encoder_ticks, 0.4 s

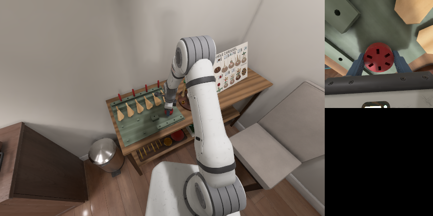R joints -20 46 107 0 27 -66, 547 178 35, 0 0 -100, 100 -7 0, 61. Torso joints 532. Camera -2 159 776, 61 7 -79, 12 -99 0
1820,2576,3260,2051,2354,1293,61,532

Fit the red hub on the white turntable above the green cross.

1860,2520,3228,2053,2448,1289,55,532
